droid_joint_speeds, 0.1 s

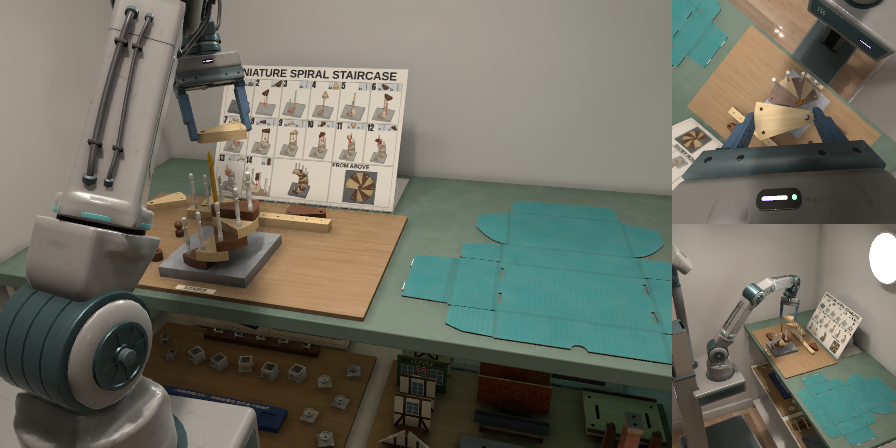R joints 12 32 37 76 -26 101 -16, 539 52 238, -31 -27 -91, -66 75 0, 81. Torso joints 472. Camera -319 -362 511, 87 22 -44, 23 -97 -3

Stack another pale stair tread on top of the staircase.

[0.18, 0.03, 0.29, 0.04, -0.10, 0.04, 0.10, 0.36, -0.007]
